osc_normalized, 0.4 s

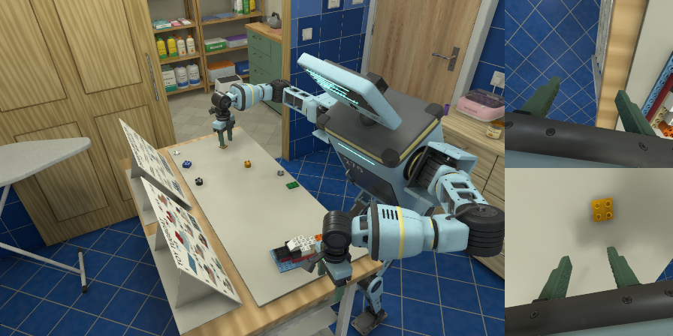R 381 -604 917, -1 1 -100, -91 -42 0, 51. L 541 283 945, 1 0 -100, -24 -97 0, 79. Base. Camera 1001 691 1764, -41 -70 -58, -84 53 -5

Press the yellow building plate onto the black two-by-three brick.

[-0.063, -0.322, -0.069, 0.001, -0.003, -0.106, 0.07, 0.000, 0.000, 0.000, 0.000, 0.000, 0.000, -0.44, 0.000, 0.000, 0.000]
